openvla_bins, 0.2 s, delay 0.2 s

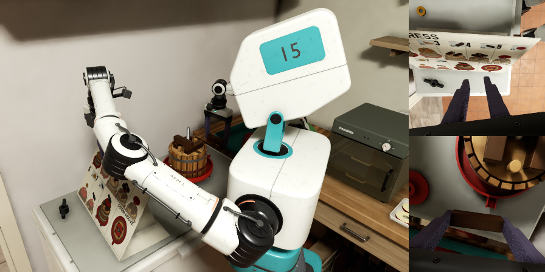R 57 14 1487, -4 88 47, -78 -33 54, 99. L -303 67 985, -3 88 47, 76 33 -57, 30. Base. Camera 861, 4 -88 -47

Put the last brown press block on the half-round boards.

104 114 103 127 129 130 179 128 128 128 128 128 128 59 128 128 128
